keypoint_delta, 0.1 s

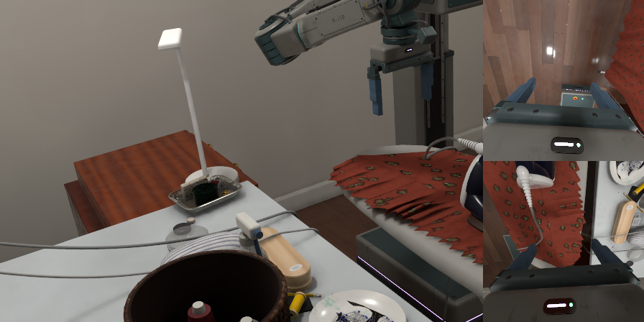R 266 401 1137, 0 100 0, -90 0 -43, 110. L 1083 493 1229, 0 100 0, -90 0 -43, 110. Camera 1435, -6 39 92, 99 14 0

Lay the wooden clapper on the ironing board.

R500499500 L500499500
